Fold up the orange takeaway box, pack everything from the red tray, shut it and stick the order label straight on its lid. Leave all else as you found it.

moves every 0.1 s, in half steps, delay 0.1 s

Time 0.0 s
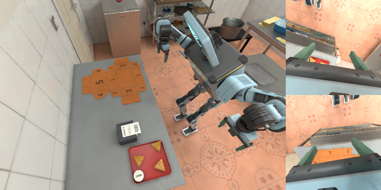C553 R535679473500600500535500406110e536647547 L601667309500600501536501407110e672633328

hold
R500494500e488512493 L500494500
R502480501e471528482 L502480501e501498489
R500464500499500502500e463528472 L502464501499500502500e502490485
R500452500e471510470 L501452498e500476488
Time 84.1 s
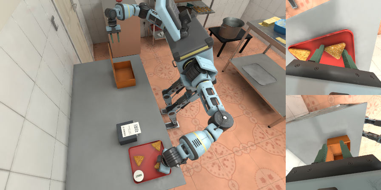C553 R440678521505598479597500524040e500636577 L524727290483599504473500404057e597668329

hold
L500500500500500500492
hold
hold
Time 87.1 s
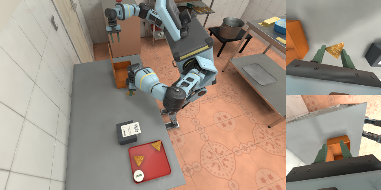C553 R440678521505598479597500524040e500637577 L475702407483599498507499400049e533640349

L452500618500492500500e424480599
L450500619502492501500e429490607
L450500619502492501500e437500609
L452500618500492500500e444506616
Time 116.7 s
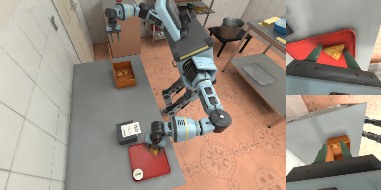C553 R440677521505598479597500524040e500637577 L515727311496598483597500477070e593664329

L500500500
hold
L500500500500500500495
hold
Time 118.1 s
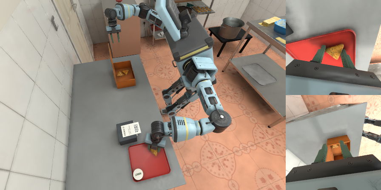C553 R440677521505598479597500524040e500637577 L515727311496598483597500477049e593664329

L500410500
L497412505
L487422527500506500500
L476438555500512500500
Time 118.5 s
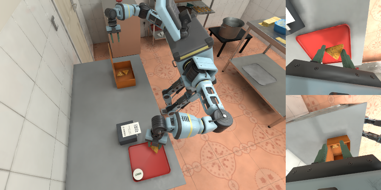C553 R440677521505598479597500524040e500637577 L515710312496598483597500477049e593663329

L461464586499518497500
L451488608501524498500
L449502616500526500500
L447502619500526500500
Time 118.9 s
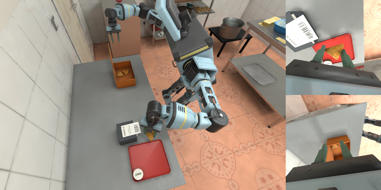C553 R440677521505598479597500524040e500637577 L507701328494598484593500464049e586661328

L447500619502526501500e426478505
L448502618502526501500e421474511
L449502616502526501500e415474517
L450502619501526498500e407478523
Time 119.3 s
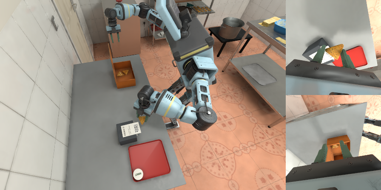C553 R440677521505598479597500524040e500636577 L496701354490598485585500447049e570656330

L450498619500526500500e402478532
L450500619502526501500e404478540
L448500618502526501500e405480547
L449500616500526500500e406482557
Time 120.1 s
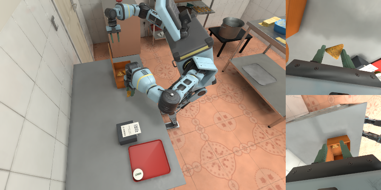C553 R440677521505598479597500524040e500637577 L473702405486598490558499418049e528648351

L448500618500526500500
L450500619500528500500e437494596
L451500617500526500500
L451506612502526501500
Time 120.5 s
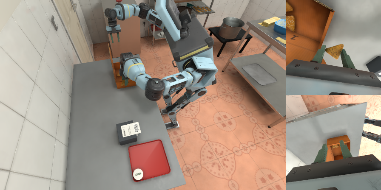C553 R440677521505598479597500523040e500636577 L462702431485599493540499408049e512647371

L459538598502522501500
L466566573501516503500
L482596540500510500500e482548540
L494608510e492548514
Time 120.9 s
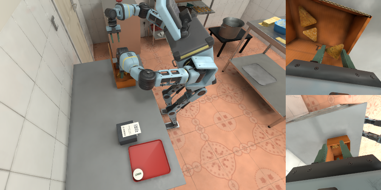C553 R440678521505598479597500524040e500636577 L453709452484599496525500403049e504652390

L499590497
L499550497
L501526498
hold
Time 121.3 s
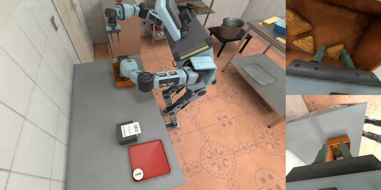C553 R440677521505598479597500524040e500636577 L452727454484599496523500403049e502661393

hold
L500500500
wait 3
L500500500500500500520
hold
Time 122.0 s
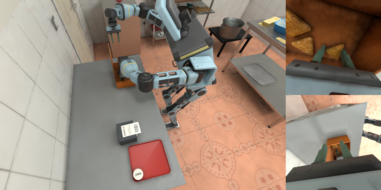C553 R440677521505598479597500524040e500636577 L452728454484599496523500403049e502661393

hold
hold
L500488500
L498460499
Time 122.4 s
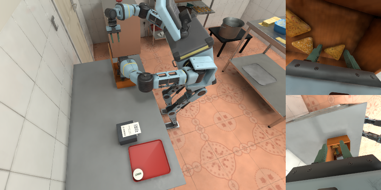C553 R440677521505598479597500524040e500636577 L452728454484599496523500403069e502661393

L499426497
L502396497
L504388481500498500500e512436482
L513416441500496500500
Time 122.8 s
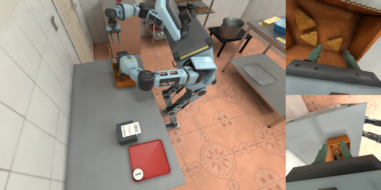C553 R440677521505598479597500524040e500636577 L452713453483599496523500403069e503655391

L521450402500494500508
L527482378500494500500
L527494371500494500500e555496393
L528500369498494499500
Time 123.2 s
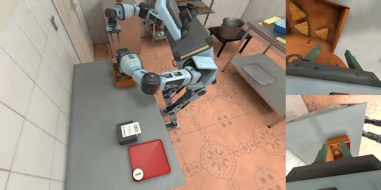C553 R440678521505598479597500524040e500636577 L456700435483598496527500404077e510648375

L527502373498494499500
L528502371498494499500
L528504371500494500500e577510419
L528504371500494500500e579506429
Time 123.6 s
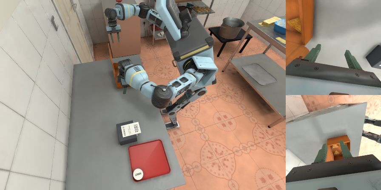C553 R440677521505598479597500524040e500636577 L463700407483598494531500405077e524649354

L529502370498494499500
L528502371498494499500
L528504371
L528504371498496499500
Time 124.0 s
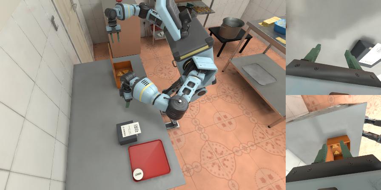C553 R440677521505598479597500524040e500636577 L469701379483598494535500406077e542652340

L528504369498494499500e568508469
L527504373500494500500
L528502371500494500500
L528504371498494499500
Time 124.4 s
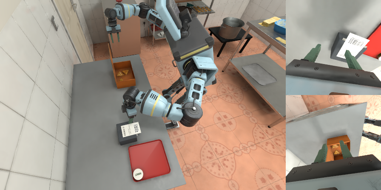C553 R440677521505598479597500524040e500636577 L475702351484598494538500408077e558655333

L528504371498494499500
L528504371
L528504371500496500500
L528504371500494500500
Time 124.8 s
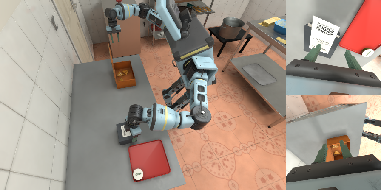C553 R440677521505598479597500524040e500636577 L482703323484599493542500409077e567657330

L528508371498494499500e498496499
L527516373498494499500e487494502
L524530378498494499500
L524556392
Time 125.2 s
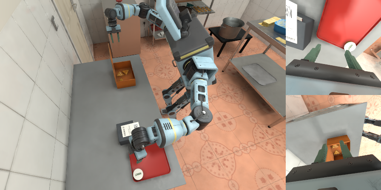C553 R440677521505598479597500524040e500636577 L488705295485599493545501411077e567657330

L517562416497496501500
L508540454
L501512487
L497500501
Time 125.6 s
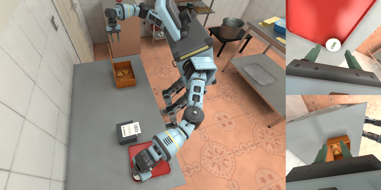C553 R440677521505598479597500524040e500636577 L493715277485599492548500412077e560660332

L499500502500500500500
hold
hold
L497522501500500500497
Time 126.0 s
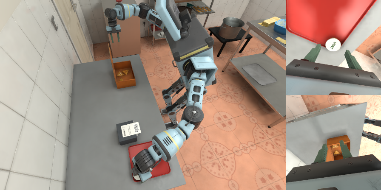C553 R440677521505598479597500524040e500636577 L493715277485598492548500412077e559660332

L499542502
L500544500500500500497
L500532500500500500497
L500518500
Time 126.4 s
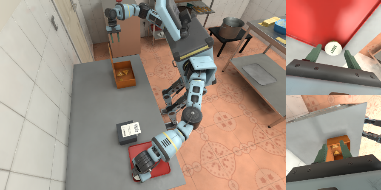C553 R440677521505598479597500524040e500636577 L493722277485598491548500412073e559663332

hold
hold
L499500502500500500497
hold
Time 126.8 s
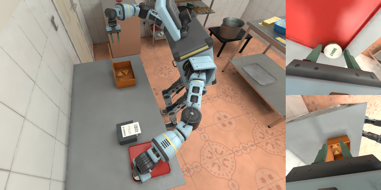C553 R440677521505598479597500524040e500636577 L493724277485598491548500412071e559664332

L500500500500500500497
hold
L500500500500500500497
hold
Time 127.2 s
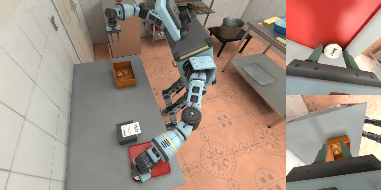C553 R440677521505598479597500524040e500636577 L493724277485598491548500412065e559664332

L500500500500500500497
hold
L500500500500500500497
hold
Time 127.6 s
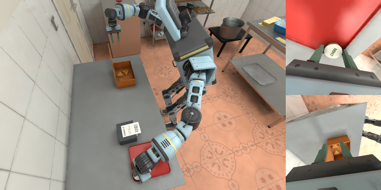C553 R440677521505598479597500524040e500636577 L493724277485598491548500412059e559664332

L500500500500500500497
hold
L500500500500500500497
hold
L500500500500500500497
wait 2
L498462508
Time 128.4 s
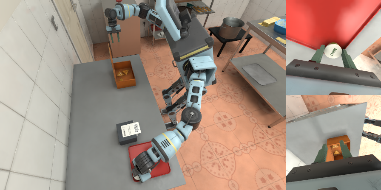C553 R440677521505598479597500524040e500636577 L493724277485598491548500412054e559664332

L496428523
L494422552500502500500
L490436579500506500500e547478490
L485444600500506500500e542482491
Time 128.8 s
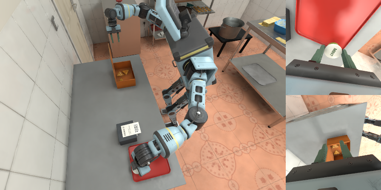C553 R440677521505598479597500524040e500636577 L491711285485598492547500412054e564660331

L484448615500506500500
L482458623500506500500
L481466629502506501500
L480478633502506501500
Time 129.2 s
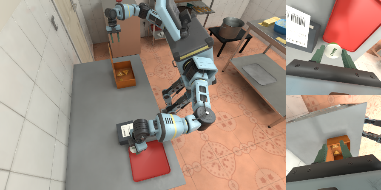C553 R440677521505598479597500524040e500637577 L488701310484598492543499410054e571657329

L482488634503506499500
L482494634503506499500e473488503
L481498636e464484507
L480500638502506501500e455486511
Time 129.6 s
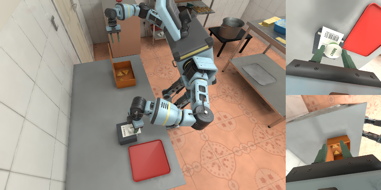C553 R440677521505598479597500524040e500636577 L484698338484598493539500408054e568656330

L479504635e446488515
L480502633501506498500e435486521
L482502634501506498500e428484526
L483502633502506501500e426484534
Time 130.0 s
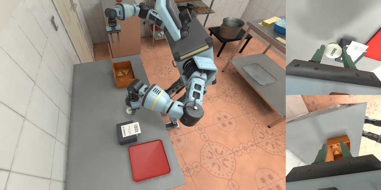C553 R440677521505598479597500524040e500636577 L479698368484598493536499407054e556653333

L481500632502506501500e423484539
L480498633502506501500e413486552
L483502633503506499500e413484561
L481500632e415482569
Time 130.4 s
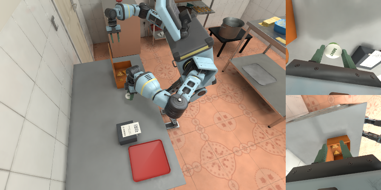C553 R440678521505598479597500524040e500637577 L475699396484598494532499405054e539650342

L480498633502504501500e418482578
L483500633500506500500
L483500633500506500500
L481500632502506501500
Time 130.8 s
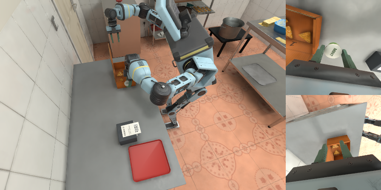C553 R440677521505598479597500524040e500636577 L471698425484599494528499404054e521646359

L481500632502506501500e441490609
L484518622e452498602
L486546607502504501500
L492586571500504500500
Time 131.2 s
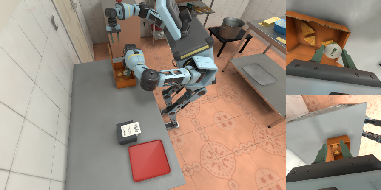C553 R440678521505598479597500524040e500636577 L467701453484599495525500403054e508645382

L494606531
L500606504e494556503
L499572497e498534499
L501538498e500514500
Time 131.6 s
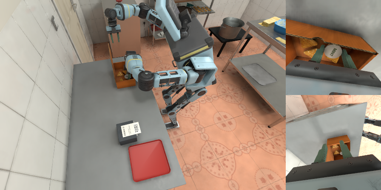C553 R440677521505598479597500524040e500637577 L466722459483598495524499403054e503656391

L501514498500500500497
hold
hold
hold
hold
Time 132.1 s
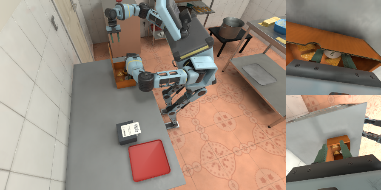C553 R440677521505598479597500524040e500636577 L466725459483598495524499403054e503658391

R495498493500500500504 L500500500500500500513
R492496486 L500494500
R489496482 L500458500
R488496484 L498418499500502500500
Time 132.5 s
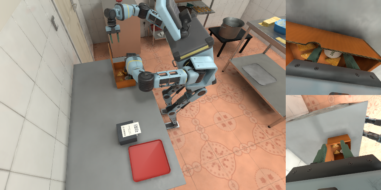C553 R439677519505598479597500524044e499636575 L466724459483598495524499403067e503658391

R491496483 L498390495500508500500
R491496483 L499384486500516500500e513442480
R489496482 L497400469500532500500e519450467
R489496482 L497426457499548497477e522472453
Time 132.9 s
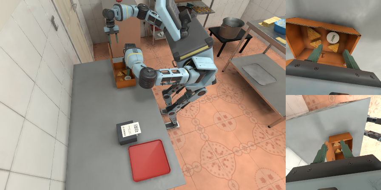C553 R437677516506598479597499523044e497636571 L466700457483598497515500401067e505647389

R489494482 L495440451501556498500e522480448
R491502483501500498500 L496454450499556497500
R488496484 L495452451498556499500
R488494484 L495452451500558500500
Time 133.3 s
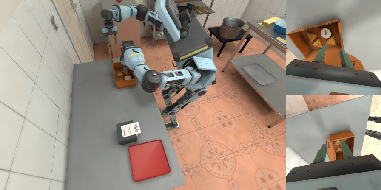C553 R434676512506598480597499524044e495636566 L465687446484599505474500403044e510643378

R490498485 L489458450500558500500
R491496483 L483462452500556500500
R488498484 L474468453500556500500
R488498484 L466474454500558500500e510500487
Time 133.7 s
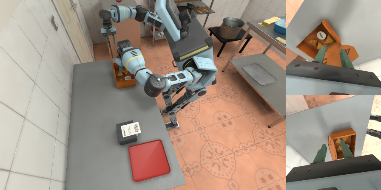C553 R432675509506598480597499523044e493636561 L463678436488598512436501423044e514643370

R489498482 L457482453502558501500
R489496482 L452484455502558501500
R488498484 L448490455502558501500
R490496485 L450490458502554501500
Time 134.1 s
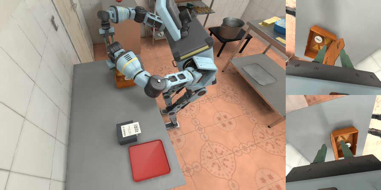C553 R430674505506598480597499524044e492635556 L453674426494598518410502457044e514644370

L469494473502532501500
R499498497 L491498492501512503500
hold
hold
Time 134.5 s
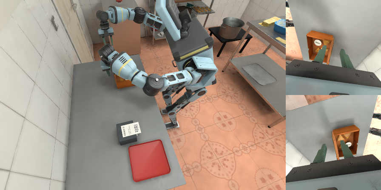C553 R429674503506598480597499524044e491635553 L448673421497598521403502477044e512644373

R502536488502500501500 L498536515
R505570480501500503486e494524515 L498570529499500502486
R504564484e495520513 L496564523
R501528494e501506507 L497528510
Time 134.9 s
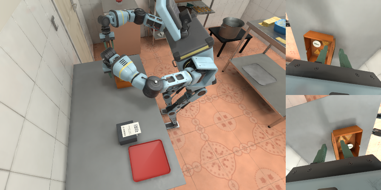C553 R430683501505598480597500524038e490638554 L448683425496598520403501477030e511648372

R504510497 L501510503
hold
hold
R499500502500500500470 L500500500500500500470
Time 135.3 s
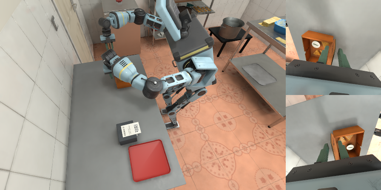C553 R430685500505598480597500524030e490639555 L447685425496598520403501476030e511650372

hold
R500500500
hold
L500500500
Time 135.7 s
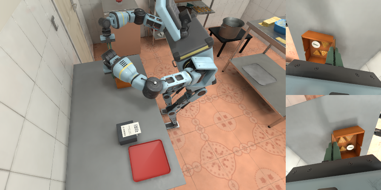C553 R430685500505598480597500524002e490639556 L447685425496598520403501476002e511650372

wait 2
R512502500499522502500 L511500504501476503500e508492486
R522502501499546502500 L520500509500454504500e516488475
R528502500498554503500 L523500513502446505500
R529504498499556502500 L522500514502444505500
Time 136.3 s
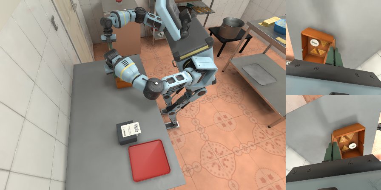C553 R432685501500598479600502507002e492638561 L450685426491598519408499461002e513649369

R525504496498556499500 L519500515501444503500
R523504492499556497500 L517500519502446501500
R522504489499556497500e511478509 L514500519503446499500e498484503
R520504488499554497500 L512498523502446501500
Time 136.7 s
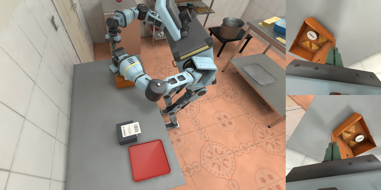C553 R437685500490597479594503466002e496635568 L454685429482598513432498427002e515648367

R519504486499554497500 L510498524502444501500
R519504486501556498500 L509500525503446502500
R519504483500556500500 L506500526503446502500
R517504482498554499500e504474481 L506500526503446504500e490484526
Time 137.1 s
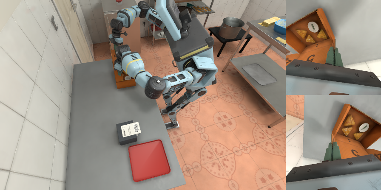C553 R441685497482597484572502430002e498630568 L457685433478597506468499405002e514645369

R515506481497554501500e504472477 L505502528502446505500e489482528
R515508481498554503500 L505502528503446506500e486488529
R515510481496554507500 L505504528503448511500e489488528
R517512482494550510500 L506508526501452514500
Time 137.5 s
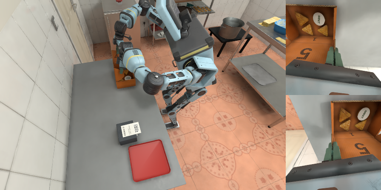C553 R445686493474596490538501407002e499625565 L458686438474597497509499400002e511642375

R524524490491536525500e509490508 L519518524498464529500
R531534501489520540500e509508533 L529526521494482543500
R535542508490506547500e508516539 L534534517491496550500
R531544510491498548500 L533536511487504548500
